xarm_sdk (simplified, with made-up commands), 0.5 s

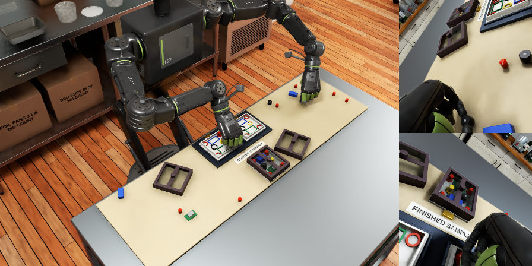R 470 -39 41, 1 1 -100, 99 -15 0, 0, tips 17 40 106, 19 52 107, 6 43 74, -10 41 66, -22 39 59. L 471 376 17, 0 0 -100, -65 76 0, 5, tips 18 -32 107, 18 -60 108, 6 -45 64, -10 -41 58, -22 -41 53. Base. Camera 1146 -780 1122, -53 45 -72, 65 76 0
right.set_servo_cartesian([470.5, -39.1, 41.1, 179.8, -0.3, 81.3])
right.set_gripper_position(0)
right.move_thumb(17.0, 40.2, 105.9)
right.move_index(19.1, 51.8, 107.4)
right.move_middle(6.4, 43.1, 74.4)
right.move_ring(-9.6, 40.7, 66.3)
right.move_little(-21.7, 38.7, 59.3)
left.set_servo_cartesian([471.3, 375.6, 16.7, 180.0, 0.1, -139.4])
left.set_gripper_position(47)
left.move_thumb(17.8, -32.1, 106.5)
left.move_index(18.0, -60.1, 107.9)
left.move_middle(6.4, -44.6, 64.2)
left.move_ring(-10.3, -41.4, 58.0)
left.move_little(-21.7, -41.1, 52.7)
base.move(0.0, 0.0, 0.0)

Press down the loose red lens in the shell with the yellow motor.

right.set_servo_cartesian([468.8, -40.1, 26.1, 180.1, -0.1, 81.3])
right.move_thumb(20.9, 60.1, 92.4)
right.move_index(23.5, 32.6, 93.2)
right.move_middle(6.5, 43.2, 69.3)
right.move_ring(-9.6, 40.7, 61.2)
right.move_little(-20.6, 39.9, 56.0)
left.set_servo_cartesian([471.4, 375.4, 16.5, 179.9, 0.1, -139.4])
left.set_gripper_position(0)
left.move_thumb(18.2, -35.5, 104.6)
left.move_index(19.4, -55.7, 106.0)
left.move_middle(6.4, -44.6, 64.1)
left.move_ring(-10.4, -41.6, 57.9)
left.move_little(-21.3, -41.1, 52.5)
base.move(-0.1, -0.1, 0.0)
